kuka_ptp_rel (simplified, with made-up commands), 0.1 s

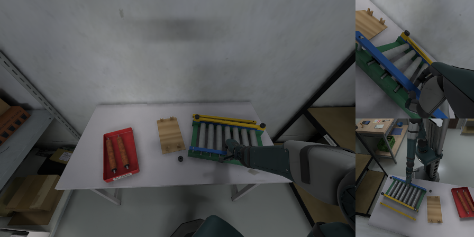R joints -40 19 133 -9 -1, 402 309 85, 1 0 -100, 76 66 1, 6, tips 18 32 107, 18 60 108, 6 45 63. Torso joints 543. Base. Head 48 49. Camera -8 231 742, 44 49 -75, 74 -67 0

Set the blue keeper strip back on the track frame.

PTP_REL {A1 0.00, A2 0.10, A3 0.10, A4 -0.21, A5 0.00}
GRIP(0.0)
